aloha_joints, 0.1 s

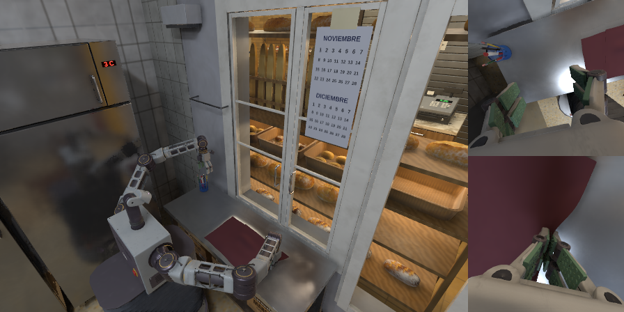R joints 104 65 -122 90 -83 70 24, 578 -448 624, 0 1 -100, -3 -100 -1, 2. L joints 124 35 -112 67 116 -100 29, 660 269 973, 0 0 -100, 0 -100 0, 90. Torso joints 89. Camera -208 -1002 1944, 59 64 -50, 72 -69 -4
[2.172, 0.613, -1.956, 1.175, 2.021, -1.740, 0.509, 0.81, 1.814, 1.136, -2.130, 1.572, -1.451, 1.228, 0.414, 0.02, 0.089]

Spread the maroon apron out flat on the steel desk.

[2.172, 0.613, -1.956, 1.175, 2.021, -1.741, 0.509, 0.81, 1.802, 1.129, -2.123, 1.526, -1.444, 1.224, 0.353, 0.00, 0.089]
